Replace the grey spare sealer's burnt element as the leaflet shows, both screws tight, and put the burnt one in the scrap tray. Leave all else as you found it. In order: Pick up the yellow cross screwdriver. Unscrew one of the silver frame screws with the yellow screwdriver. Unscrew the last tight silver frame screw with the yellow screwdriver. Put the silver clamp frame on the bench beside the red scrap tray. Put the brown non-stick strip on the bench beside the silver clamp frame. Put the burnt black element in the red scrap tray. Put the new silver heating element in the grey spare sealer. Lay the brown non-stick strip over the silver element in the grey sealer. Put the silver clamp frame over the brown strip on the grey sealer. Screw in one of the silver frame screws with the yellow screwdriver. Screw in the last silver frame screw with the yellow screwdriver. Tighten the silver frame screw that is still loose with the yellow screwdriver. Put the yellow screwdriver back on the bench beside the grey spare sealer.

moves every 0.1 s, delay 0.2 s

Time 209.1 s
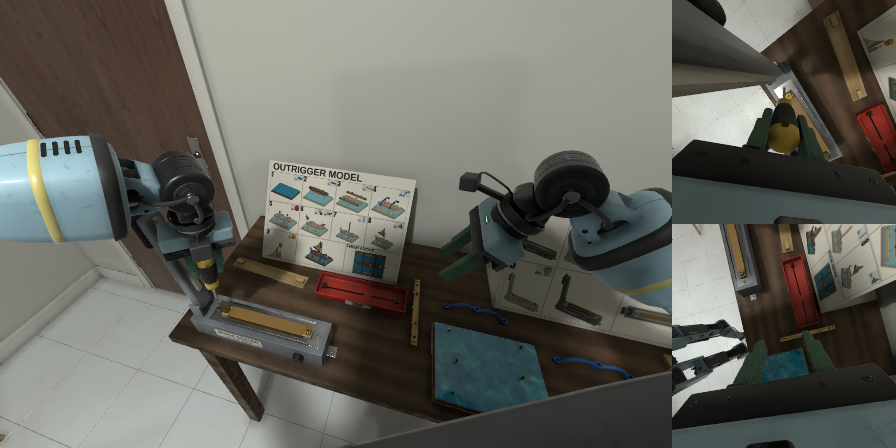C541 R553594331456588515532500595050e629580277 L439606337484599505595514526033e393532283 E490541

L497502500491555502500
L498502501491555503500
L498502501491556503500e500501501
L498502501492556503500
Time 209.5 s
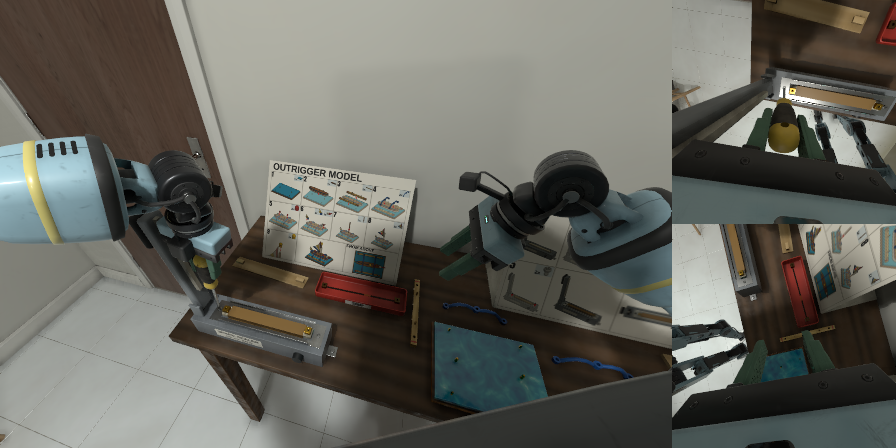C541 R553594331456588515532500595050e629580277 L438606337484599505583516447033e393533282 E490541

L498502501492555502500
L498502502491555502500
L499503502491555503500e502500501
L500503502492556503500
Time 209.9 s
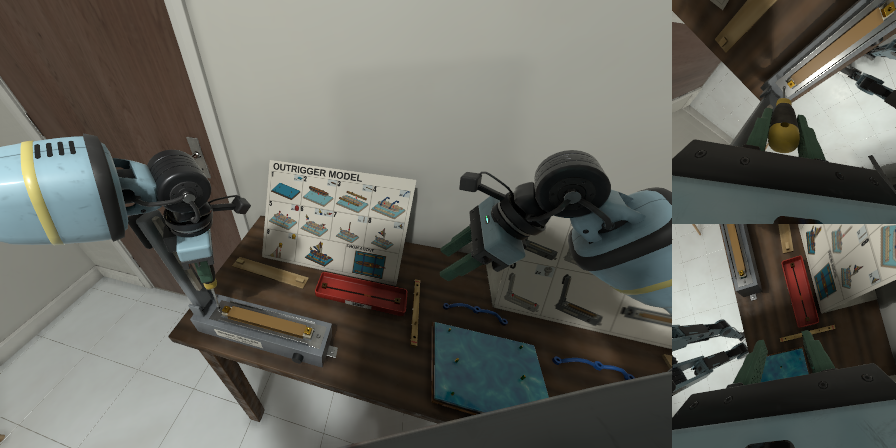C541 R553594331456588515532500595050e629580277 L438605338484599505506505400033e392533282 E490541

L500503502492555503500
L500503502492555502500
L500503502492555502500e501501501
L500503501492555502500
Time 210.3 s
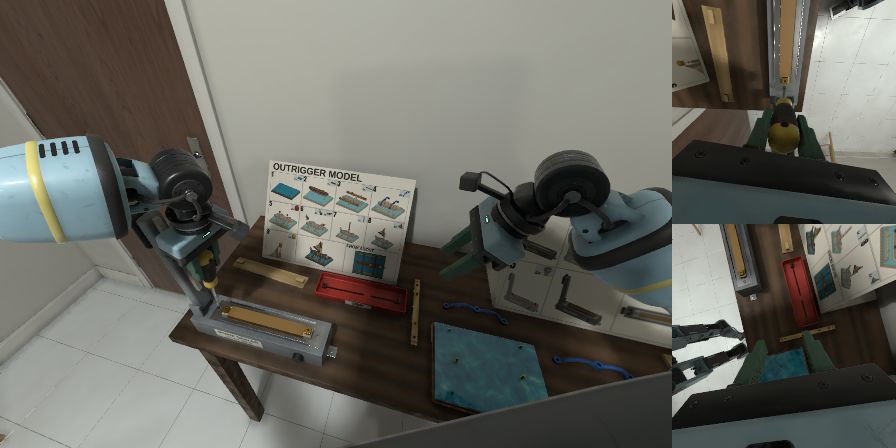C541 R553594331456588515532500595050e629580277 L438606338484599505438493422033e393534283 E490541

L501503501492555502500
L501503501492556502500
L501503500492552502500e501500501
L501503500495533501500
